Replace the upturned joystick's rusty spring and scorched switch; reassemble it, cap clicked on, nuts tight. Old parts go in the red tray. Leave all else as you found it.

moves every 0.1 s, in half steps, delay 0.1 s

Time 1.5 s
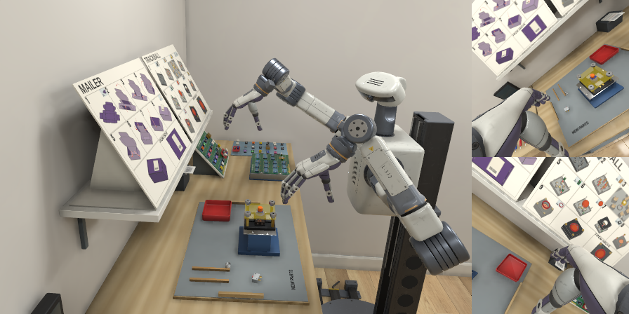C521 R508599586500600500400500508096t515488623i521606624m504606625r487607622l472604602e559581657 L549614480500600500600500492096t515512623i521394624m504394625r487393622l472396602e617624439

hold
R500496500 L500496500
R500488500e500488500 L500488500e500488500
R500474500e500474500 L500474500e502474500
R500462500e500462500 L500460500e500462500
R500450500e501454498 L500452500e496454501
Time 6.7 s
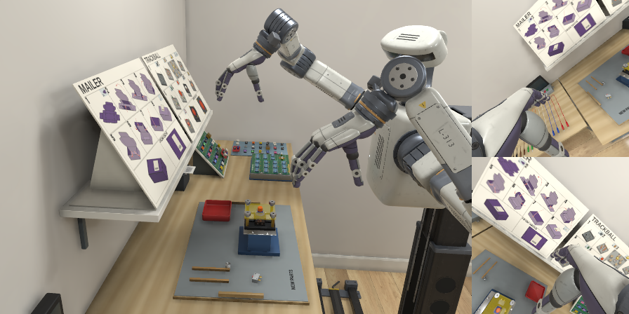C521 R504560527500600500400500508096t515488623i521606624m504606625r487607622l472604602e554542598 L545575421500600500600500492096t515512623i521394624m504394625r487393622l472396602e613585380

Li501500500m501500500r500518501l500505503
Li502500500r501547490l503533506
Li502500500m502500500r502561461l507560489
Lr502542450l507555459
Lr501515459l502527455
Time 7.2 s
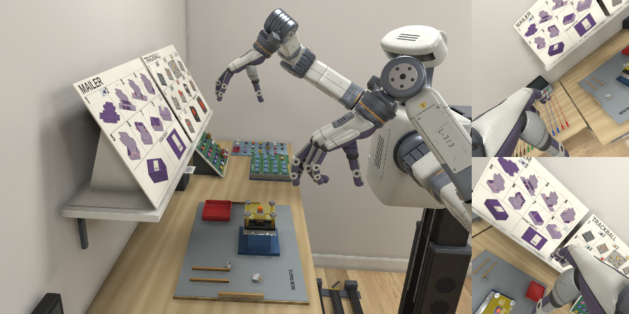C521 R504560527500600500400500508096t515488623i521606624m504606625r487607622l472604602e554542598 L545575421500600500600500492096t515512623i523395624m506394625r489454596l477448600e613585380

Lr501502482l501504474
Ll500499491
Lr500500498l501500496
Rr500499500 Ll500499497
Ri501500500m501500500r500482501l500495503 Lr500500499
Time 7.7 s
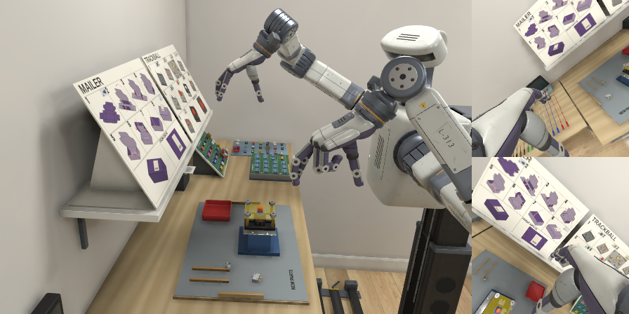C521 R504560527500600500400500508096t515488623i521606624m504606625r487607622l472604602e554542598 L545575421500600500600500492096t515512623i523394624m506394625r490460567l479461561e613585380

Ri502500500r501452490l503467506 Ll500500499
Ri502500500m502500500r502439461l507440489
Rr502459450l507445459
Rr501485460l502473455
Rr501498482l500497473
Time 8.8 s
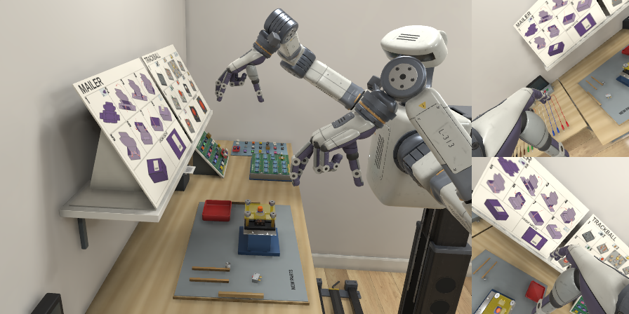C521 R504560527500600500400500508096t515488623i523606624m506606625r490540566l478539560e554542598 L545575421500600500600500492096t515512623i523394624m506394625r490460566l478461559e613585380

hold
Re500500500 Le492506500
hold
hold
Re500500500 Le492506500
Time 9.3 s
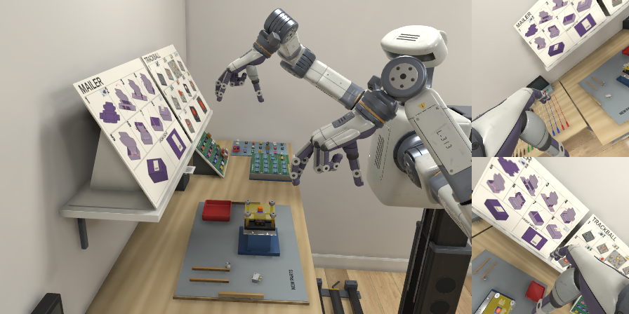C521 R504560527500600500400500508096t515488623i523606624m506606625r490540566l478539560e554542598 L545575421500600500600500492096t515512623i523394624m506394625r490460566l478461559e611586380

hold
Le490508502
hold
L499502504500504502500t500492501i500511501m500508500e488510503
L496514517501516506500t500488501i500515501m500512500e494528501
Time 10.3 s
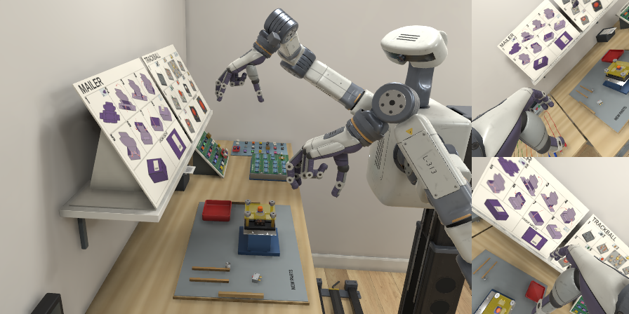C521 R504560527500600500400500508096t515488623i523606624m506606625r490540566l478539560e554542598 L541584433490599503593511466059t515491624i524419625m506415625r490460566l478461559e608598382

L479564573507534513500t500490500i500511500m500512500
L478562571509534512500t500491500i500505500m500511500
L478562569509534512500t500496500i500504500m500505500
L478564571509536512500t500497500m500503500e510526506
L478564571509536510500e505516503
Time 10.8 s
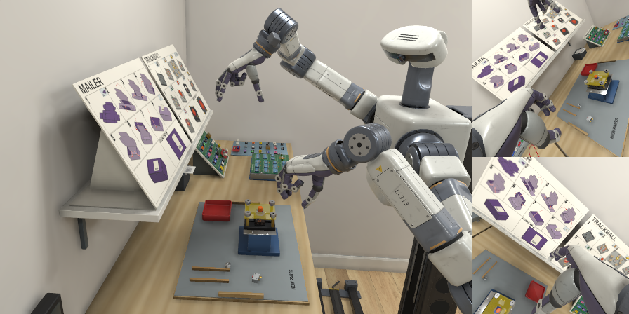C521 R504560527500600500400500508096t515488623i523606624m506606625r490540566l478539560e554542598 L535601452482597514576523440032t515478625i524431625m506430625r490460566l478461559e609609384

L480564569511534510500t501485496i499508498m500509497r500500498l501500499e497510505
L478564569513534509500t500497500i500501500m500502500r500500501l501500500
L476566570513534509500t500502501i500498501m500498501r500500501
L476566568513534509500i500496501r500500501l500500501e466514511
L475564566512534507500m500498500e453548526
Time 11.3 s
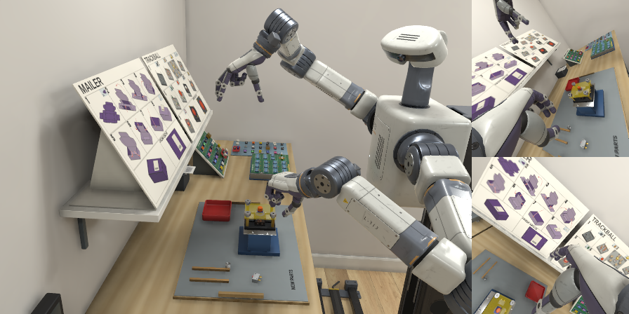C521 R504560527500600500400500508096t515488623i523606624m506606625r490540566l478539560e554542598 L530618471481594529552535422026t515473624i524433626m506433625r490460566l479461559e607609385

L474566568514534507500
L474566570514534505500
L478566567514534505500
L478562563514534505500
L480556554513534503500
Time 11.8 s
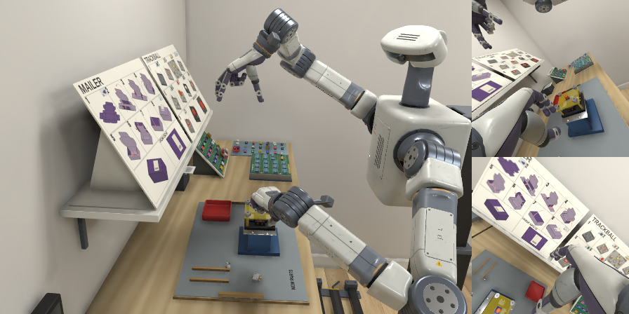C521 R504560527500600500400500508096t515488623i523606624m506606625r490540566l478539560e554542598 L524635490488588546523547415028t515475625i523432626m506432625r490460566l479461560e594628397

L484550545513536503500
L487542532513534503500
L491532521513530501500
L494516510508518500500
hold
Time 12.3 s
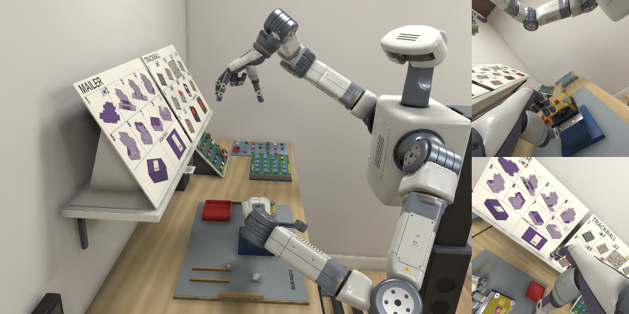C521 R504560527500600500400500508096t515488623i523606624m506606625r490540566l478539560e554542598 L521646500502582557498557418028t515475625i523432626m506432625r490460566l479461560e584641412

hold
hold
hold
hold
R499504496498500499500
R503508489493500498500
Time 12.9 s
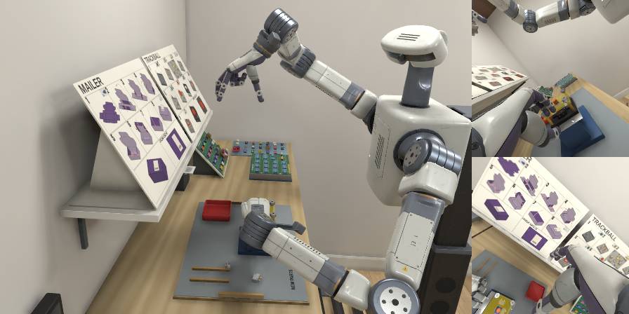C521 R504560527500600500400500508096t515488623i523606624m506606625r490540566l478539560e554542598 L521646500502582558497558418028t515475625i523432626m506432625r490460566l479461560e583642413

R505514480486500493500e499506504
R507520469477500491500e498508507
R511526460470502487500e496512507
R519532450462504481500e494516508
R525532442456506474500e492520510
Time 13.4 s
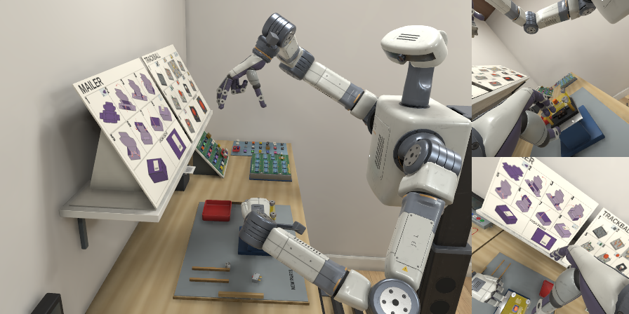C521 R506564520507599484401508508096t515488623i523606624m506606625r490540566l478539560e553544599 L521646500502582558497558418028t515475625i523432626m506432625r490460566l479461560e583642413

R531530435451508469500e491526513
R536526429445512462500e491528515
R542522428439518451500e492530516
R544510427436522442500e492532518
R544498429434528432500e492536516
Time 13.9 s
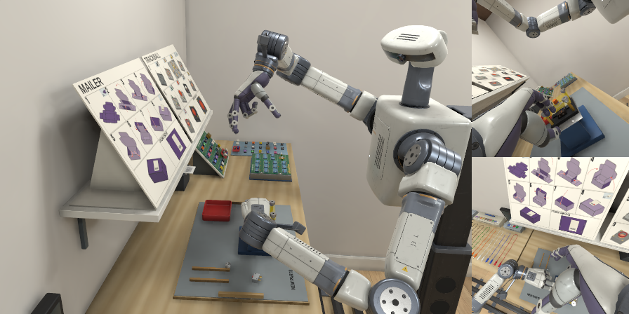C521 R515570501531575441410542506096t515488623i523606624m506606625r490540566l478539560e551550602 L521646499502582558497558418028t515475625i523432626m506432625r490460566l479461560e583642413

R540486437433532422500e492538518
R532476445432536410500e493542520
R518466454434540399500e493544520
R500464467438544390500e495544520
R479466482442546381500e498544523
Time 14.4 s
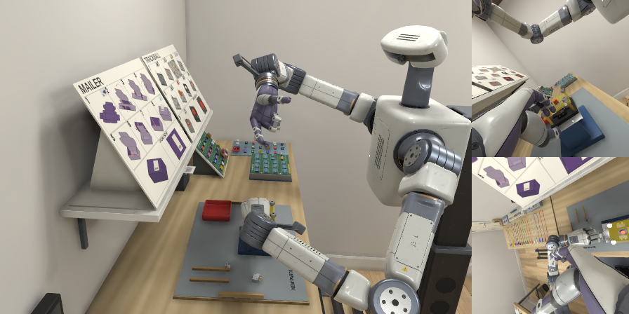C521 R525563483534499406462591485096t515488623i523606624m506606625r490540566l478539560e549560607 L521646500502582558497558418028t515475625i523432626m506432625r490460566l479461560e583642413

R460474496444544374500e497548519
R443488510446544367500e499546521
R429510522448544365500
R421534532449544362500
R419562541451546362500
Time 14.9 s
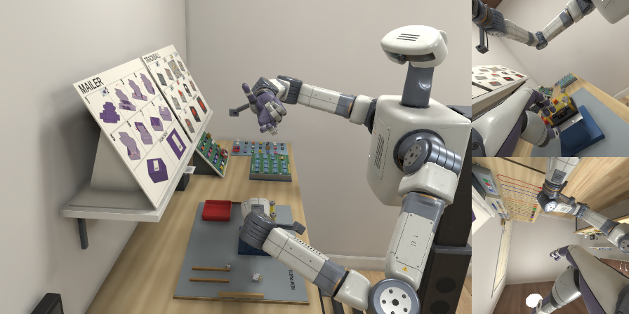C521 R510557483458455421548563439096t515488623i523606624m506606625r490540566l478539560e549571612 L521646500502582558497558418028t515475625i523432626m506432625r490460566l479461560e583642413

R424586550453546361500
R435606555457548366500
R452616557459550374500e506536517
R469620557461552384500e506530515
R483614558466552397500e508526515
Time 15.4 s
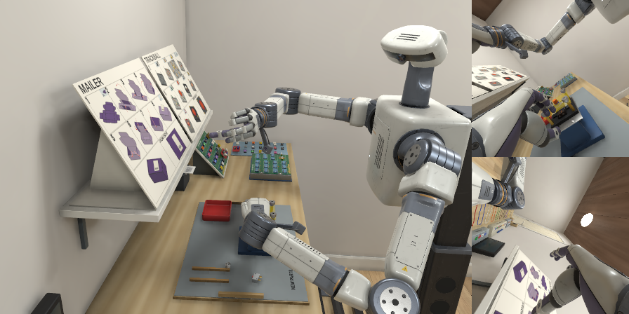C521 R490582498410521461531468411096t515488623i523606624m506606625r490540566l478539560e550582617 L521646500502582558497558418028t515475625i523432626m506432625r490460566l479461560e583641413

R498606558473554408500e507522513 L500500500
R511596559477554417500e507516511
R522594556482552426500e507514511
R530586554486552434500e503508505
R534576553489550441500e503506505
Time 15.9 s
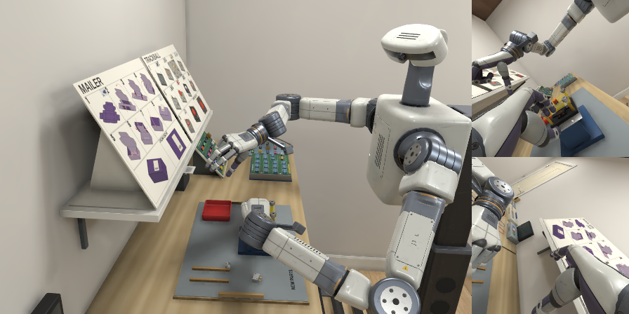C521 R491610513438576484459450424096t515488623i523606624m506606625r490540566l478539560e552588620 L521646500502582558497558418028t515475625i523432626m506432625r490460566l479461560e583641413

R539572550493546448500e503508503
R541560548497542453500
R544554543500538459500
R540542537502534467500
R537536532502528473500
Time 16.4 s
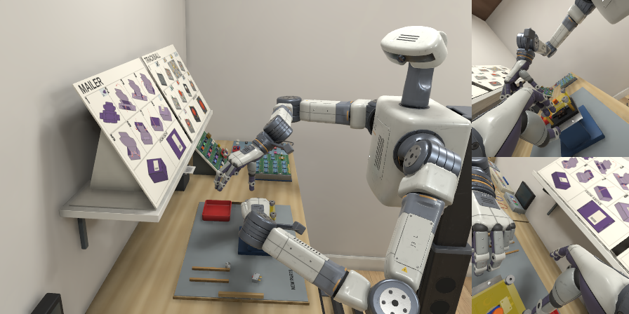C521 R502630526477597495413478455096t515488623i523606624m506606625r490540566l478539560e553591622 L521646500502582558497558418028t515475625i523432626m506432625r490460566l479461560e583642413

R530528528502524477500
R524520521502518483500
R515512513503512489500
R510508508502508493500
hold
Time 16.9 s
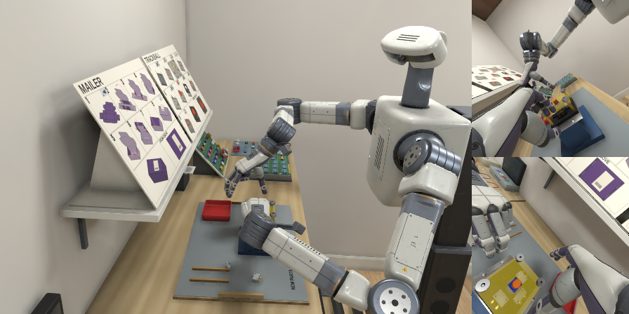C521 R512638534499600500403498477096t515488623i523606624m506606625r490540566l478539560e554593623 L521646500502582558497558418028t515475625i523432626m506432625r490460566l479461560e583642413

hold
hold
Rt500511501i500485501m500488500
hold
Rt500513501i500488500m500488500
Rt500512500i501489500m500488500
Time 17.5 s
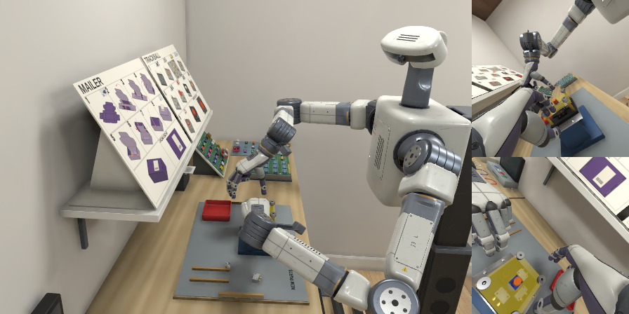C521 R512639535500600500402500478088t515494624i523596626m506599625r490540566l478539560e554593622 L521646500502582558497558418028t515475625i523432626m506432625r490460566l479461560e583642413

Rt500512500i501488500m500488500
Rt500511500i500488500m500488500
Rt500511500i500488500m500488500
Rt500510500i500490500m500488500
Rt500510500i500494500m500495500
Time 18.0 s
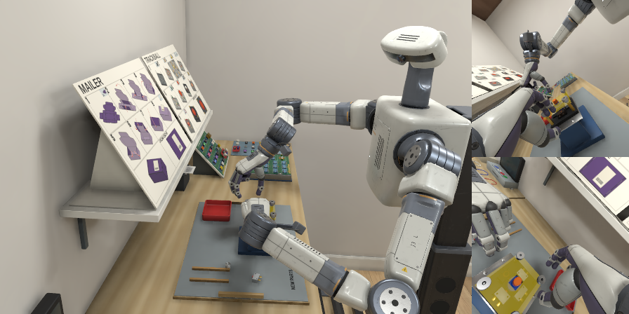C521 R512638535500600500402500478048t515514625i524575626m506578625r490540566l478539560e554593622 L521646500502582558497558418028t515475625i523432626m506432625r490460566l479461560e583642413

Rt500508500i500497500m500495500
Rt500503500m500496500
Rt500504499i500497499m500496499
Rt501518495i499491498m500491497r500501498l501501498
Rt500501500i500501500m501500500r500500501l501500500
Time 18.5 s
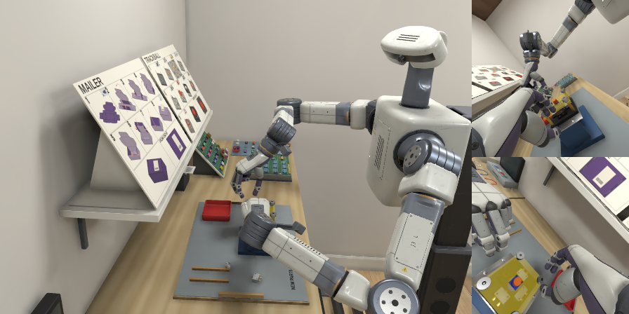C521 R512638535500600500402500478029t515525624i524568625m506569625r490540566l478539560e554593622 L521646500502582558497558418028t515475625i523432626m506432625r490460566l479461560e583642413

Rm500502501r500500501
Ri500505501l500500501
hold
hold
Rt500499500 L502514501
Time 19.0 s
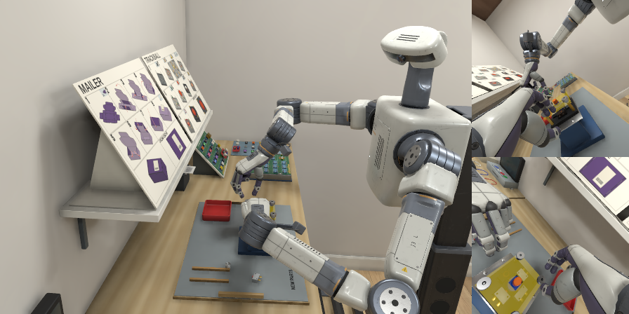C521 R512638535500600500402500478027t515526624i523568625m506568625r490540566l479539560e554593622 L521646500502582558497558418028t515475625i523432626m506432625r490460566l479461560e583642413

L503528503
L504538507
L502540510
L501536512498500500500
L499530511
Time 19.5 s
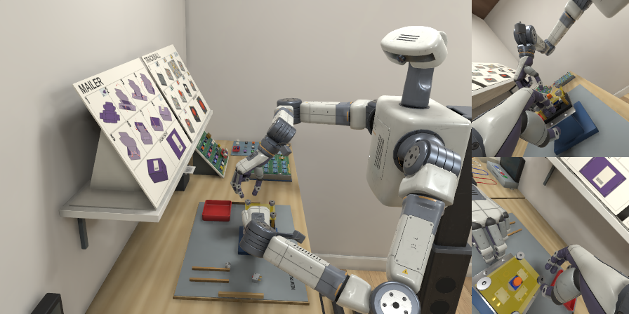C521 R512638535500600500402500478028t515525624i523568625m506568625r490540566l479539560e554593622 L521654501502582557497558418028t515475625i523432626m506432625r490460566l479461560e585644415

L500526508
L501524506
L500520502
L500516500
L500514500
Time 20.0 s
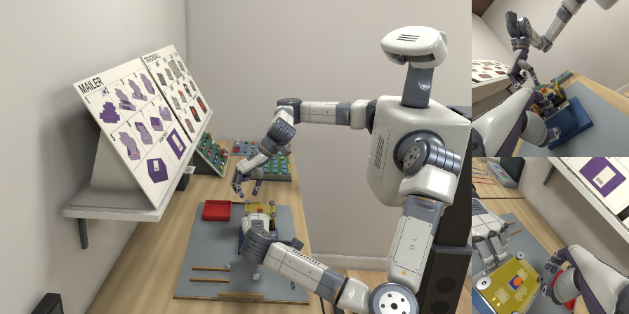C521 R512638535500600500402500478028t515525624i523568625m506568625r490540566l479539560e554593622 L521660503502582557497557418028t515475625i523432626m506432625r490460566l479461560e586647417

L500516500
L500520500
L500522502m500503501
hold
Lm500505501
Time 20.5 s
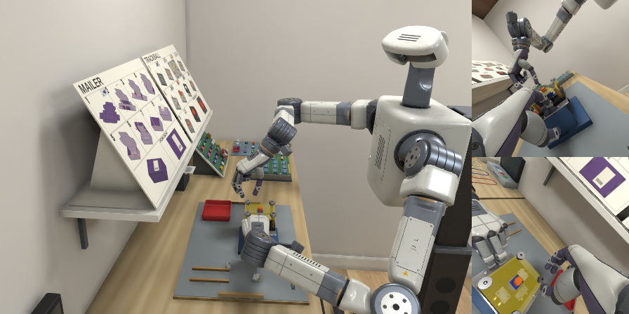C521 R513638535500600500402500478028t515525624i523568625m506568625r490540566l479539560e554593622 L521660502501581558497558419031t515475625i524430626m506429625r490460566l479461560e586647417

Li500503499
Li500504499m500506501
Lm500506501
R498506500 Lm500507501
R498514499e500500500
R500522498500498498500 Li500503499m500507500
R498524499 Lm500507500
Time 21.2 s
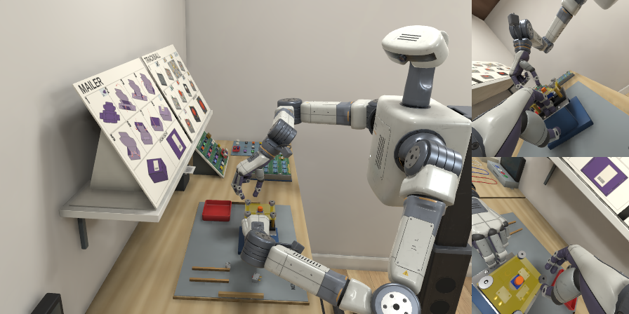C521 R513640534500600500402500478028t515525624i523568625m506568625r490540566l479539560e554593622 L521660502501581559497559419030t515475625i524432625m507430626r490460566l479461560e587647417

R498522500 Li500503500m500508500
R496518501
R496516501 Li500502500
R496512501
Lm499508499
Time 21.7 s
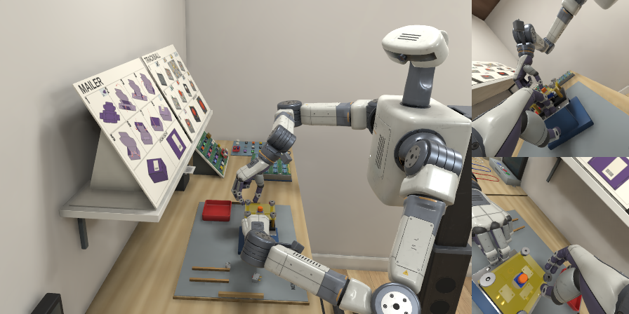C521 R513645534500600500403500477028t515525624i523568625m506568625r490540566l479539560e554596622 L521660502501581559497559419029t515475625i524433625m507430626r490460566l479461560e587647417

Lm499509499
R498502500
Li499501500
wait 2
Lm500510499
R494502501
R492504502 Li500501500m500510498
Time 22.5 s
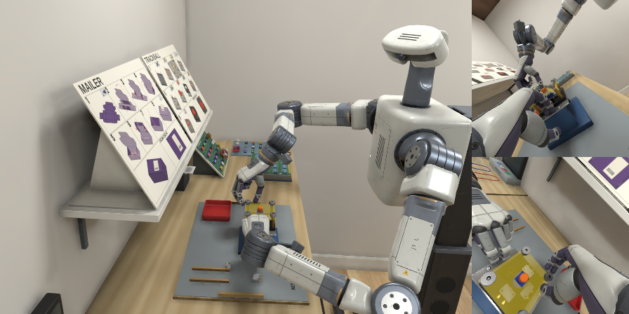C521 R513645534500600500403500477028t515525624i523568625m506568625r490540566l479539560e554596622 L521660503501581559496559419029t515475625i523433625m506430626r490460566l479461560e587647417

Li501500500m499510498
hold
hold
Lm500510498
Rt500505500i500495500m500495500
Li499500500
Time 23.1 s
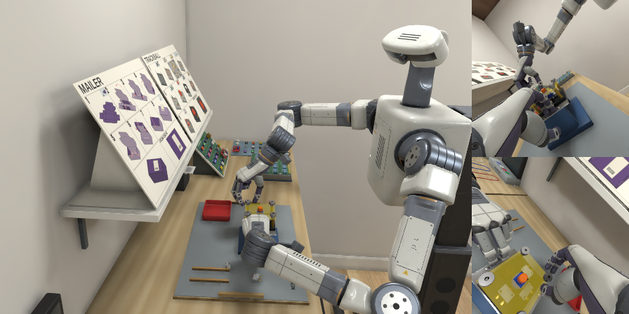C521 R513645534500600500403500477028t515526624i523568625m506568625r490540566l479539560e554596622 L521660503501581559496559419029t515475625i524432625m506431625r490460566l479461560e587647417

Ri500495500m500495500
Rt500504500i500495500m500495500 Li499499500
Rt500504500i500495500m500495500
Rt500504500i500495500m500495500 Lm500511499
Rt500501500i500499500m500499500
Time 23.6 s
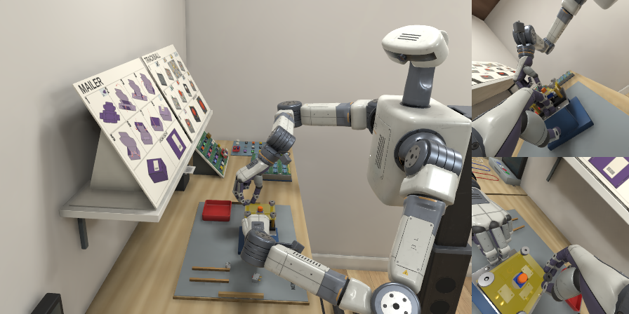C521 R513645534500600500403500477014t515531625i524560626m506560626r490540566l479539560e554596622 L521660503501581559496559419029t515475625i523431625m506431625r490460566l479461560e587647417

Rt501509497i499496498m500496497r500500499l500500499
Rt502518494i499492497m500492496r500500497l500500497 Lm499511498
Rt502523491i498489496m499489495
R496500499500494500500r500500497l501500497
R496500499500466500500t502522492i498489496m499489495r500500497
R496500499500434500500t502518494i498491497m500490496r500500497l501501498 Lm500511498
